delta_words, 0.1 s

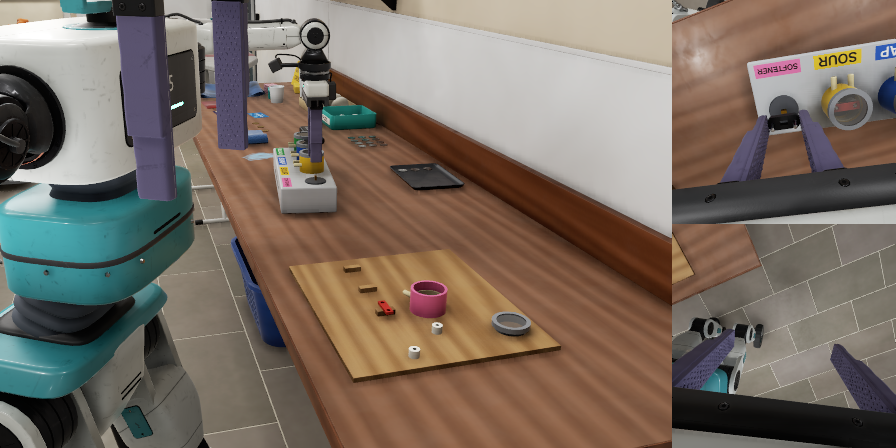R -102 139 515, 0 100 0, -23 0 -97, 128. L -41 404 1517, 1 100 0, -12 0 99, 41. Base. Camera 531, 0 35 94, 100 -1 0

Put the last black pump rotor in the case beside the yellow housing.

R right 0 L right 1 down 3 near 1 tipaway 0 close 10 B500500500
